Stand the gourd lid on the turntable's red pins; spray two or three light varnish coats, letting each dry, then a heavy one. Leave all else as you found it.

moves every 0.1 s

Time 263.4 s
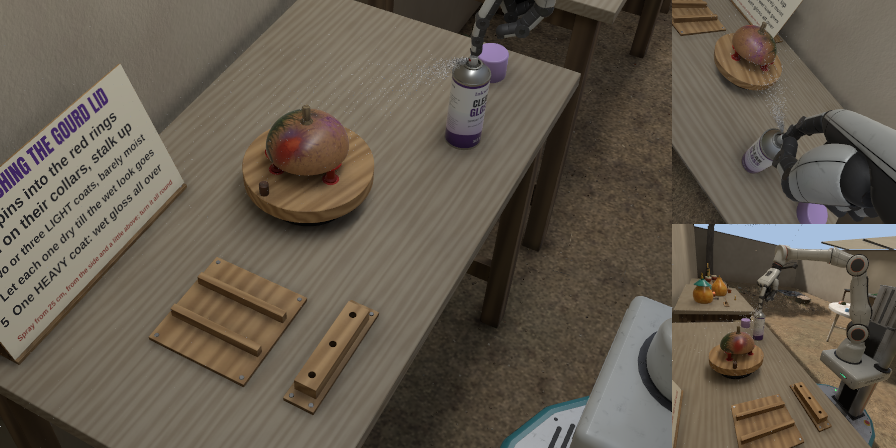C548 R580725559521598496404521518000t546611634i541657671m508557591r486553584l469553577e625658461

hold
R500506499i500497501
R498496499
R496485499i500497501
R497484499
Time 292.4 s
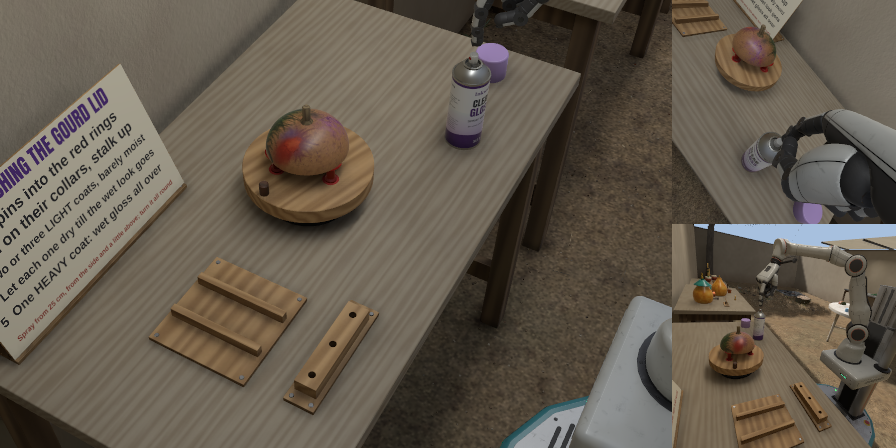C548 R579719559526597495405526517000t546611634i541656672m508557591r486553584l469553577e624658463

hold
hold
hold
hold
hold
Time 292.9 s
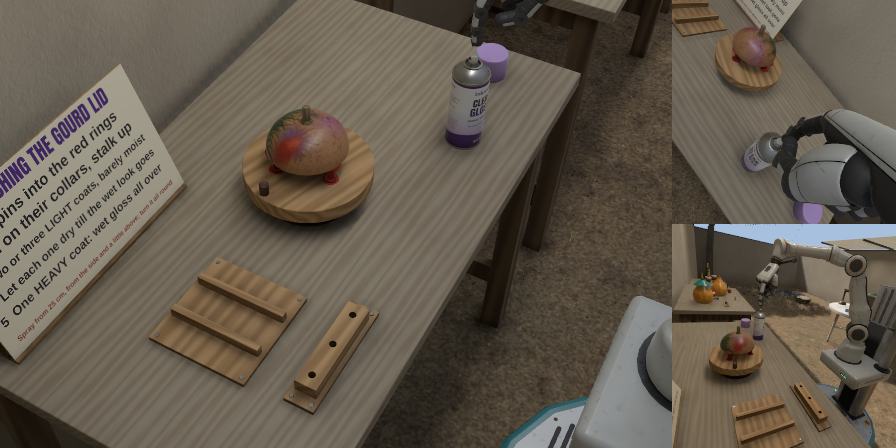C548 R579719559526597495405526517000t546611634i541656672m508557591r486553584l469553577e624658463

hold
hold
hold
hold
hold
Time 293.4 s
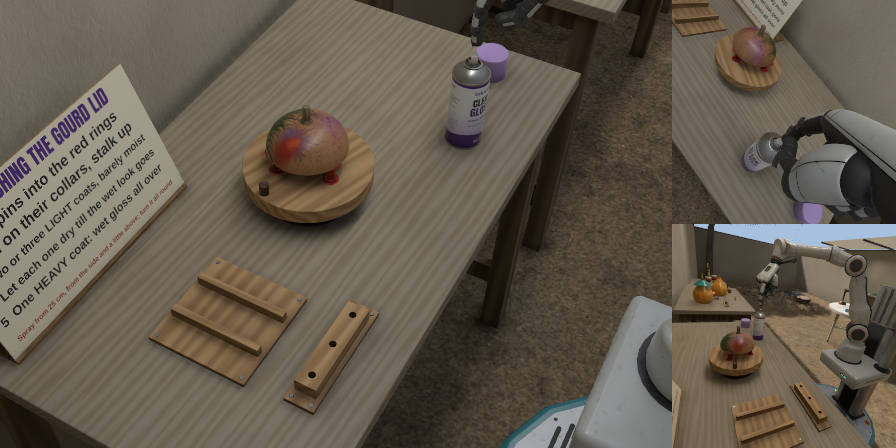C548 R579719559526597495405526517000t546611634i541656672m508557591r486553584l469553577e624658463

hold
hold
hold
hold
hold
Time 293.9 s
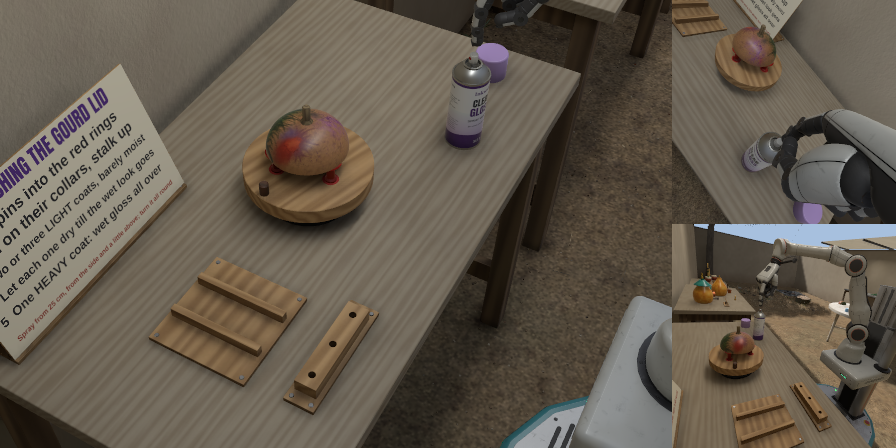C548 R579719559526597495405526517000t546611634i541656672m508557591r486553584l469553577e624658463

hold
hold
hold
hold
hold
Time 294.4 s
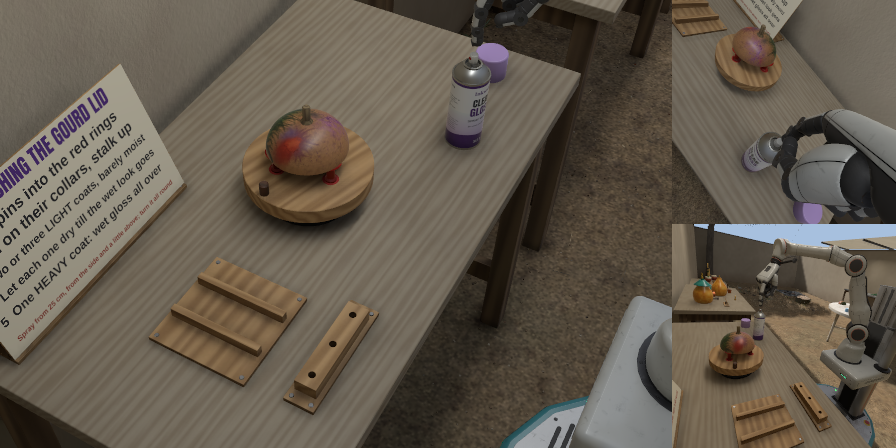C548 R579719559526597495405526517000t546611634i541656672m508557591r486553584l469553577e624658463

hold
hold
hold
hold
hold
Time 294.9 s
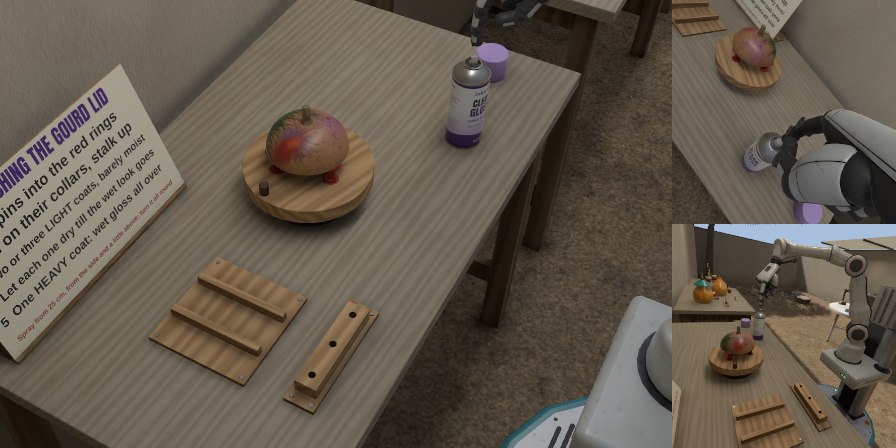C548 R579719559526597495405526517000t546611634i541656672m508557591r486553584l469553577e624658463

hold
hold
hold
hold
hold
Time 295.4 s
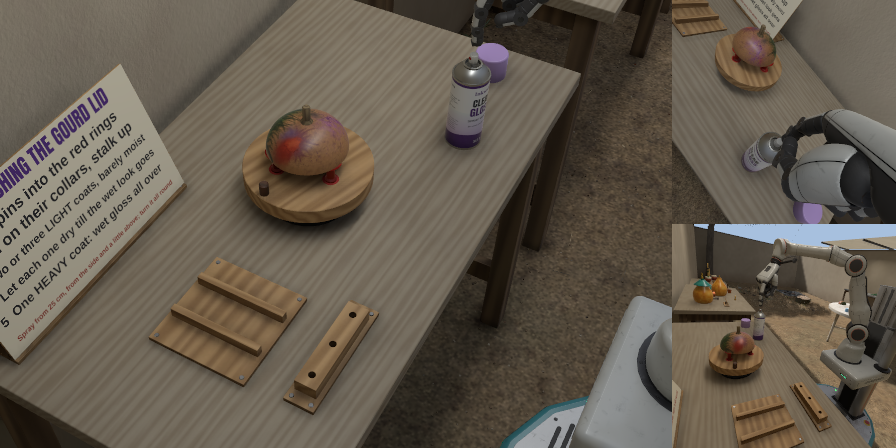C548 R579719559526597495405526517000t546611634i541656672m508557591r486553584l469553577e624658463

hold
hold
hold
hold
hold
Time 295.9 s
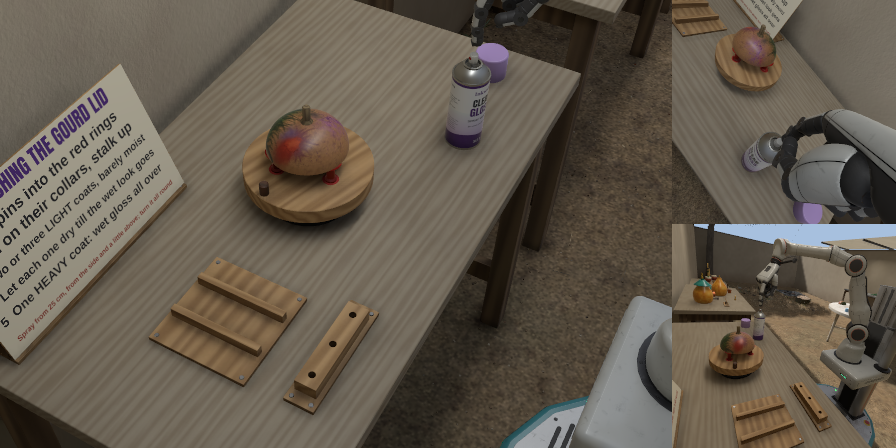C548 R579719559526597495405526517000t546611634i541656672m508557591r486553584l469553577e624658463

hold
hold
hold
hold
hold
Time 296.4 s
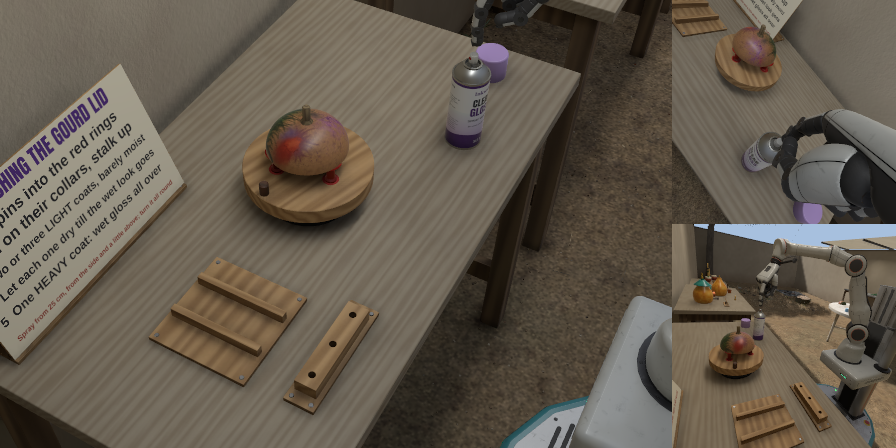C548 R579719559526597495405526517000t546611634i541656672m508557591r486553584l469553577e624658463

hold
hold
hold
hold
hold
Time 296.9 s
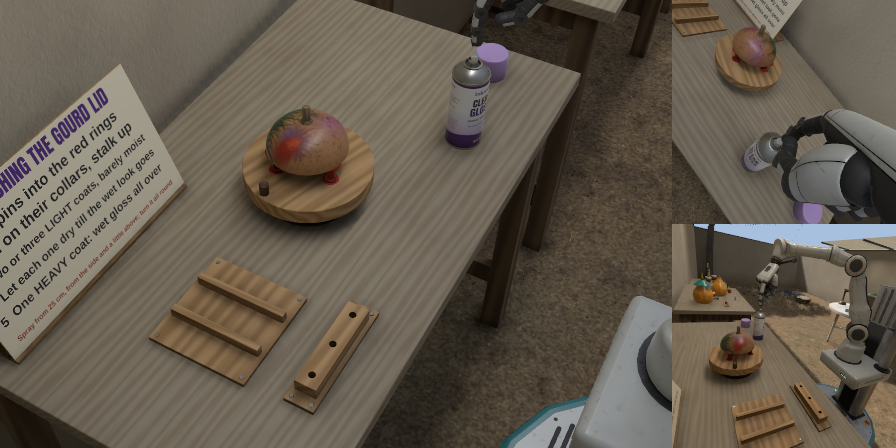C548 R579719559526597495405526517000t546611634i541656672m508557591r486553584l469553577e624658463

hold
hold
hold
hold
hold
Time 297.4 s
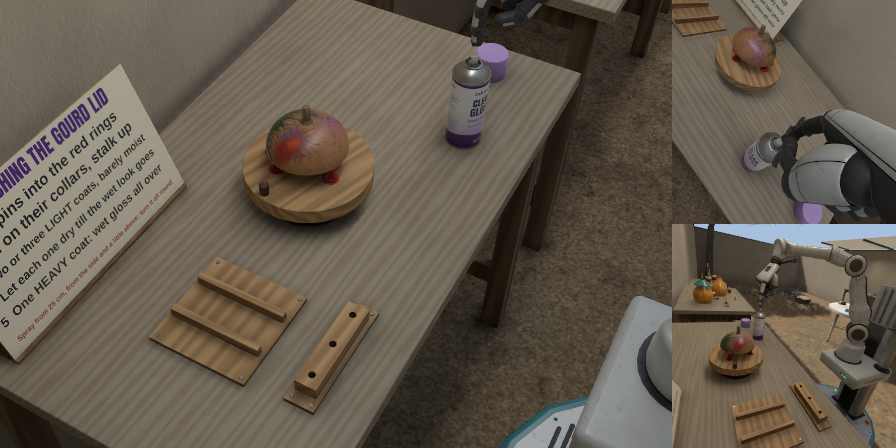C548 R579719559526597495405526517000t546611634i541656672m508557591r486553584l469553577e624658463

hold
hold
hold
hold
hold
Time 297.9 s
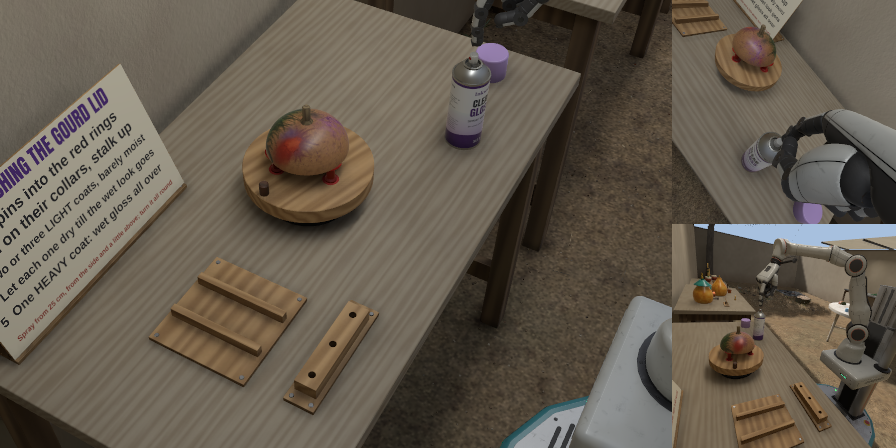C548 R579719559526597495405526517000t546611634i541656672m508557591r486553584l469553577e624658463

hold
hold
hold
hold
hold
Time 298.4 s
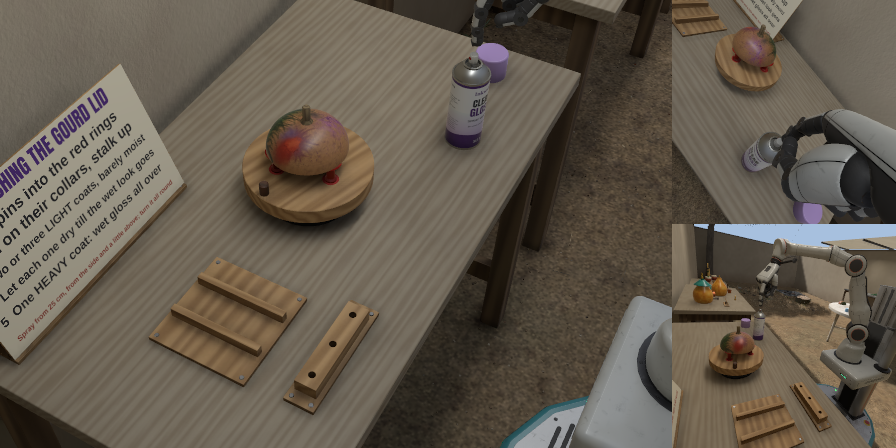C548 R579719559526597495405526517000t546611634i541656672m508557591r486553584l469553577e624658463

hold
hold
hold
hold
hold
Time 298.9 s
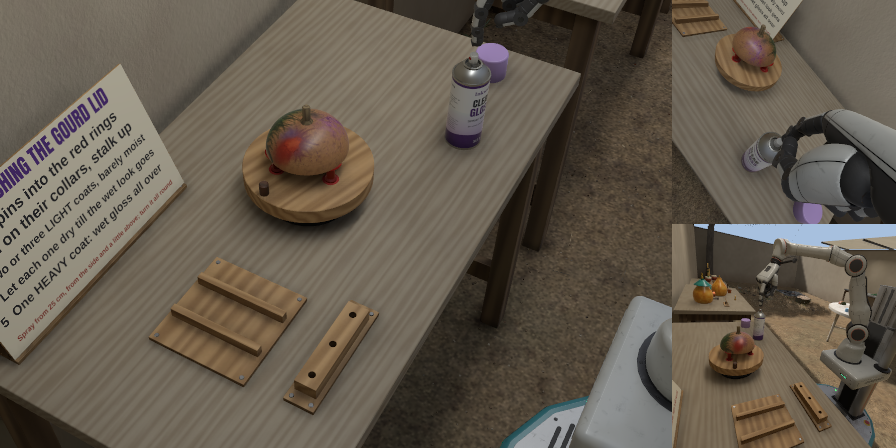C548 R579719559526597495405526517000t546611634i541656672m508557591r486553584l469553577e624658463

hold
hold
hold
hold
hold
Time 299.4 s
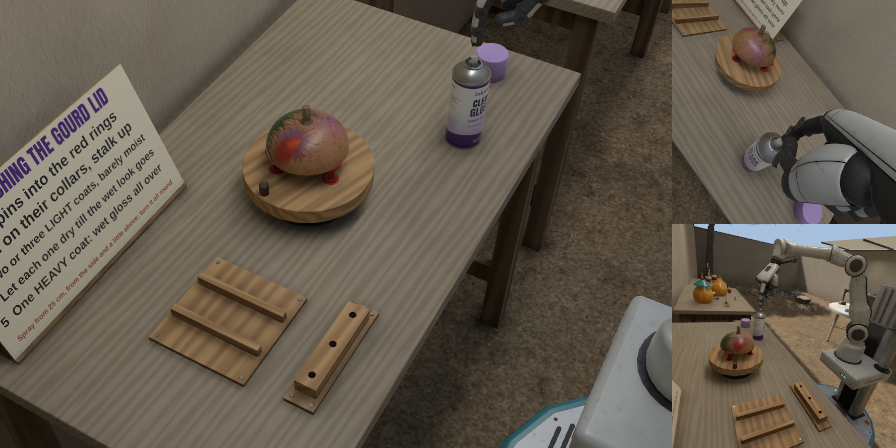C548 R579719559526597495405526517000t546611634i541656672m508557591r486553584l469553577e624658463

hold
hold
hold
hold
hold
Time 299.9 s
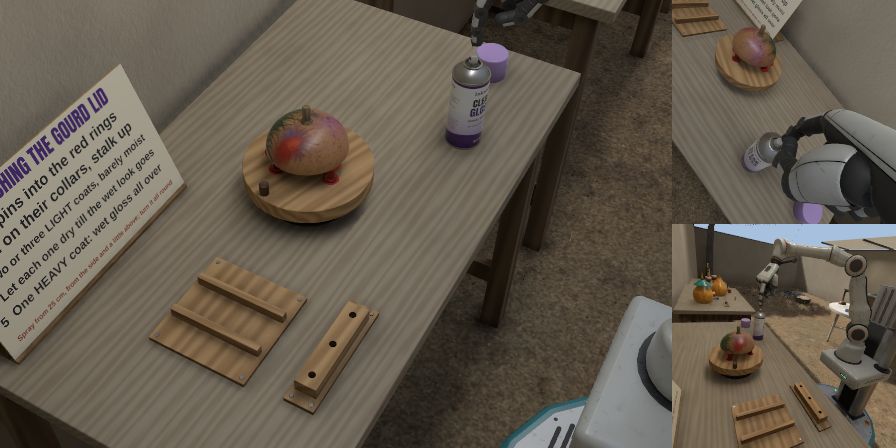C548 R579719559526597495405526517000t546611634i541656672m508557591r486553584l469553577e624658463

hold
hold
hold
hold
hold
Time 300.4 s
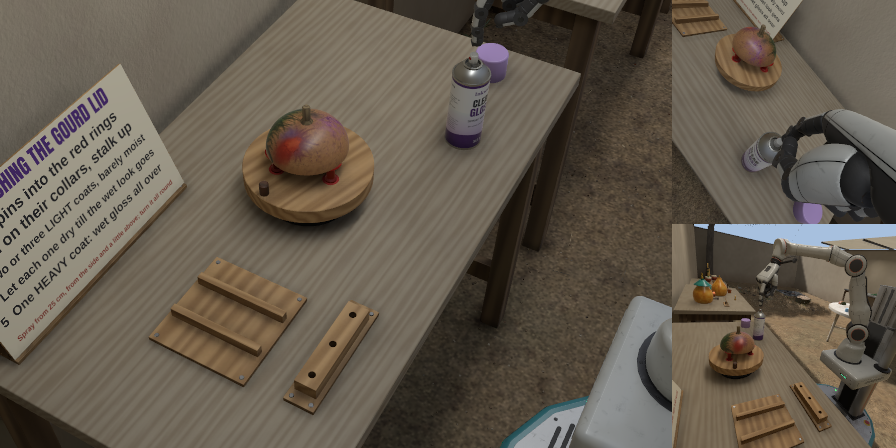C548 R579719559526597495405526517000t546611634i541656672m508557591r486553584l469553577e624658463

hold
hold
hold
hold
hold
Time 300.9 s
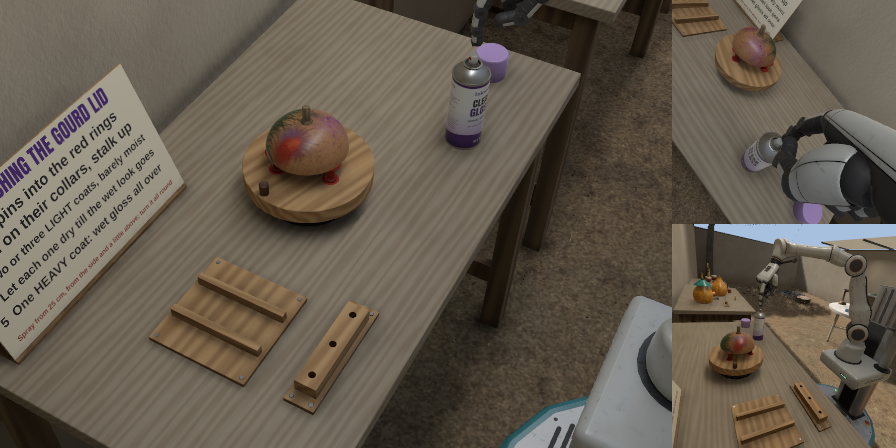C548 R579719559526597495405526517000t546611634i541656672m508557591r486553584l469553577e624658463

hold
hold
hold
hold
hold
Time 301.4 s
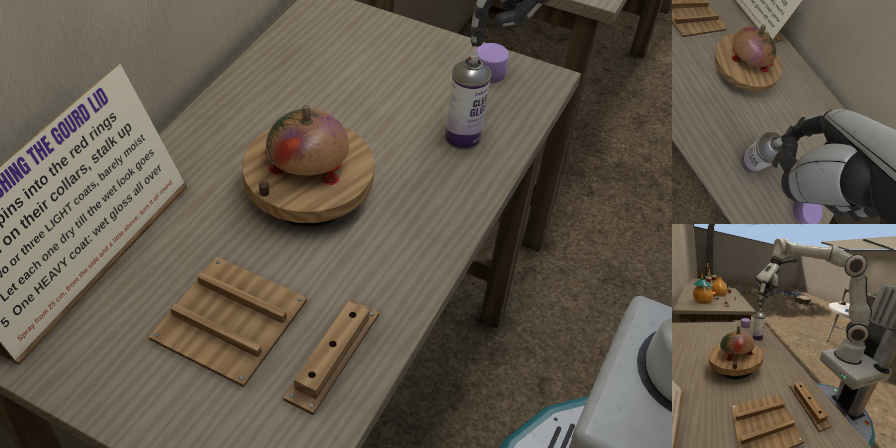C548 R579719559526597495405526517000t546611634i541656672m508557591r486553584l469553577e624658463

hold
hold
hold
hold
hold
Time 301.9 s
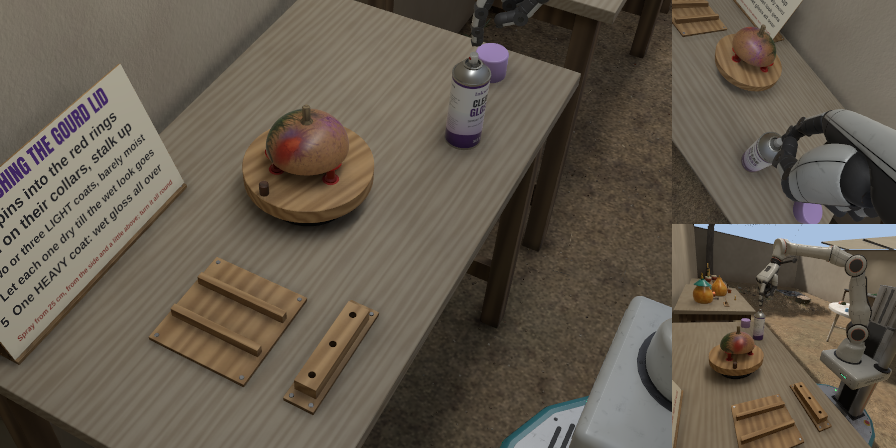C548 R579719559526597495405526517000t546611634i541656672m508557591r486553584l469553577e624658463

hold
hold
hold
hold
hold
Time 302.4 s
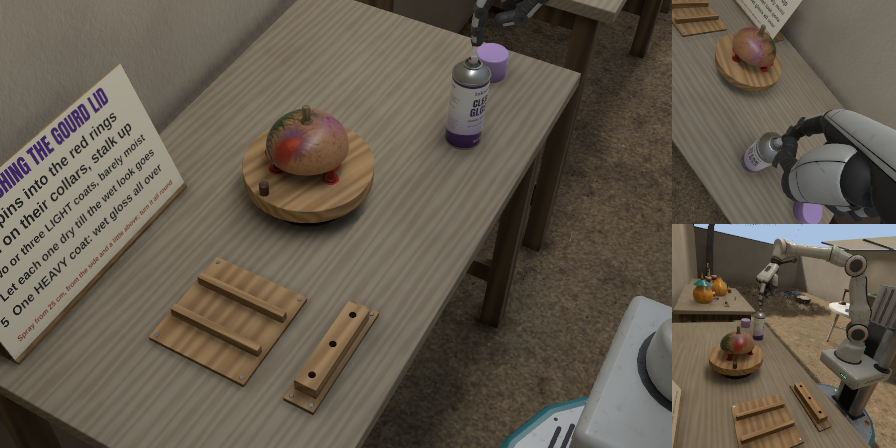C548 R579719559526597495405526517000t546611634i541656672m508557591r486553584l469553577e624658463

hold
hold
hold
hold
hold
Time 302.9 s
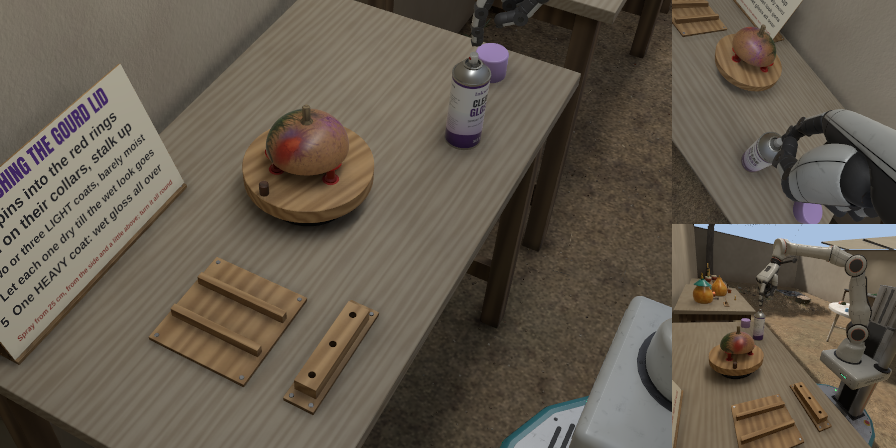C548 R579719559526597495405526517000t546611634i541656672m508557591r486553584l469553577e624658463

hold
hold
hold
hold
hold
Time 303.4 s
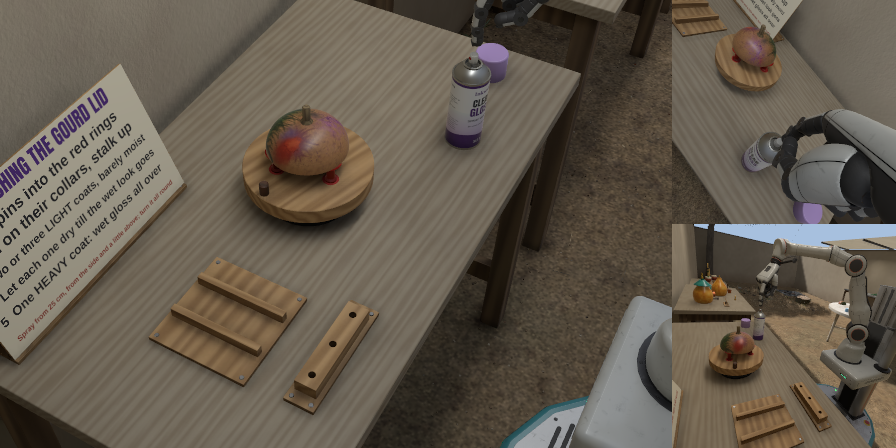C548 R579719559526597495405526517000t546611634i541656672m508557591r486553584l469553577e624658463

hold
hold
hold
hold
hold
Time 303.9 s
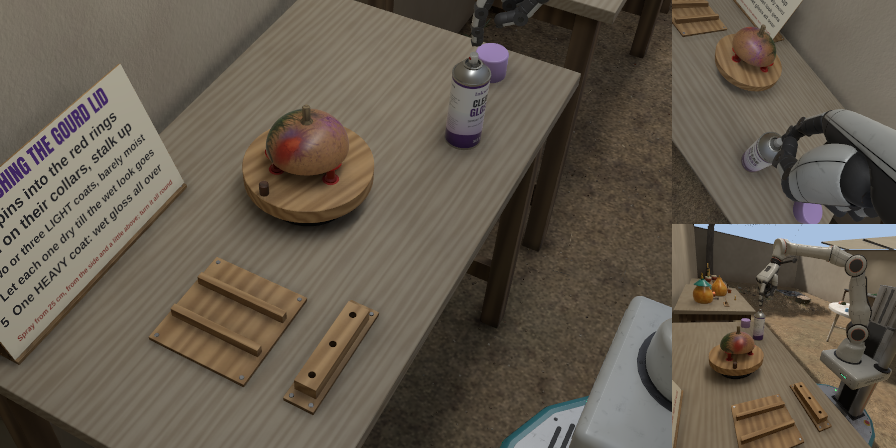C548 R579719559526597495405526517000t546611634i541656672m508557591r486553584l469553577e624658463

hold
hold
hold
hold
hold
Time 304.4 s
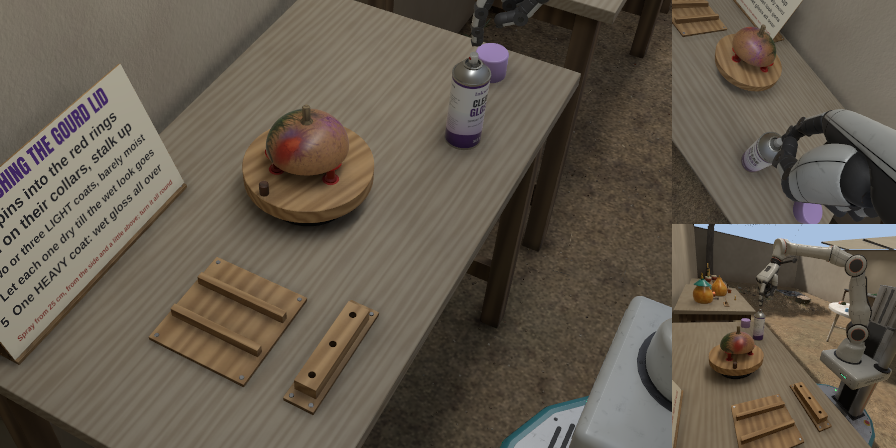C548 R579719559526597495405526517000t546611634i541656672m508557591r486553584l469553577e624658463

hold
hold
hold
hold
hold
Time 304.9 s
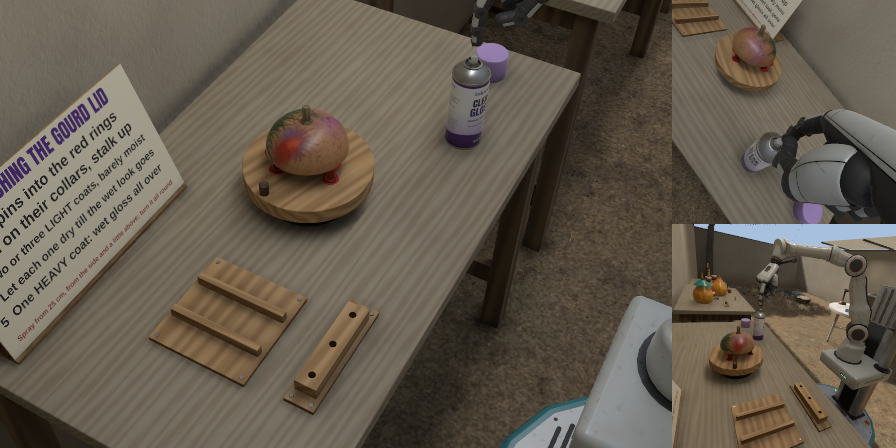C548 R579719559526597495405526517000t546611634i541656672m508557591r486553584l469553577e624658463

hold
hold
hold
hold
hold
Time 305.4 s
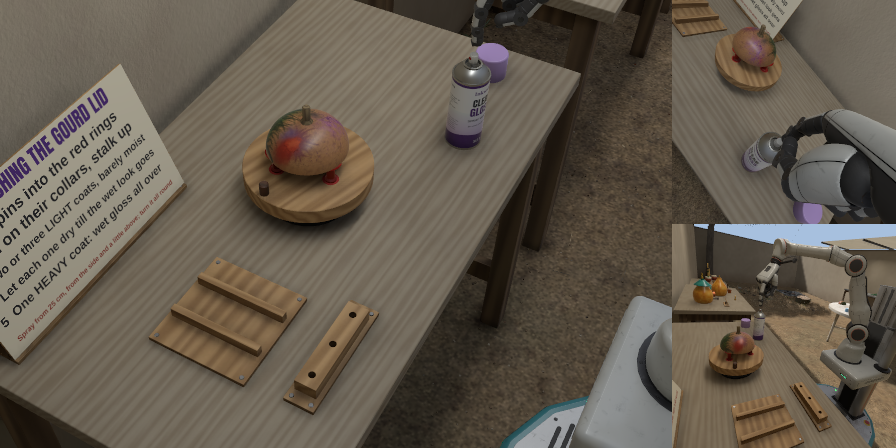C548 R579719559526597495405526517000t546611634i541656672m508557591r486553584l469553577e624658463

hold
hold
hold
hold
hold
